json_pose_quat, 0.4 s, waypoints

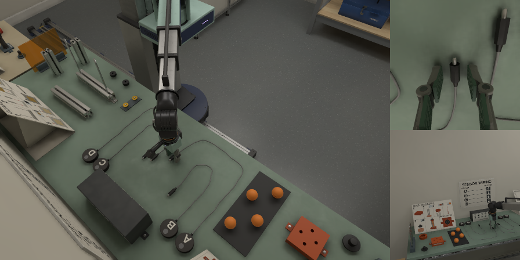R 548 -544 798, 0 0 -100, -100 6 0, 35. Camera 1008 -886 1734, -41 43 -81, 75 66 -4
{"arm": {"position": [0.548, -0.544, 0.798], "rotation": [0.001, 0.686, -0.728, -0.001], "gripper": 0.035}}

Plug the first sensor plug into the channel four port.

{"arm": {"position": [0.548, -0.544, 0.797], "gripper": 0.000}}
